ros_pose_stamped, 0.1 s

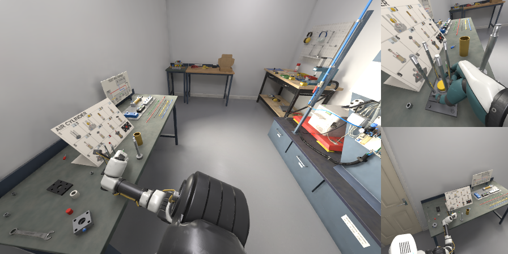R 585 -444 910, 71 5 -71, 7 -100 1, 34, tips 15 13 124, 15 80 125, 7 43 74, -10 40 65, -21 39 59. Base. Head -74 35. Camera 22 -89 1510, 21 -79 -58, -96 -27 1
pose: {position: {x: 0.5851, y: -0.4441, z: 0.9104}, orientation: {x: -0.923, y: -0.035, z: -0.383, w: 0.011}}
gripper: {position: 0.0339}
thumb: {thumb_x: 0.0151, thumb_y: 0.0129, thumb_z: 0.1242}
index: {index_x: 0.0153, index_y: 0.0803, index_z: 0.1255}
middle: {middle_x: 0.0066, middle_y: 0.0432, middle_z: 0.0741}
ring: {ring_x: -0.0096, ring_y: 0.0402, ring_z: 0.0654}
little: {little_x: -0.0214, little_y: 0.0393, little_z: 0.0592}
base: {forward: 0.0000, left: 0.0000, turn_left: 0.000}
head: {pan: -1.300, tilt: 0.608}

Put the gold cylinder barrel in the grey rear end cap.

pose: {position: {x: 0.5826, y: -0.4445, z: 0.9119}, orientation: {x: -0.923, y: -0.035, z: -0.383, w: 0.011}}
gripper: {position: 0.0393}
thumb: {thumb_x: 0.0151, thumb_y: 0.0089, thumb_z: 0.1242}
index: {index_x: 0.0154, index_y: 0.0843, index_z: 0.1255}
middle: {middle_x: 0.0066, middle_y: 0.0432, middle_z: 0.0742}
ring: {ring_x: -0.0096, ring_y: 0.0403, ring_z: 0.0659}
little: {little_x: -0.0209, little_y: 0.0396, little_z: 0.0585}
base: {forward: 0.0001, left: 0.0001, turn_left: 0.000}
head: {pan: -1.299, tilt: 0.608}
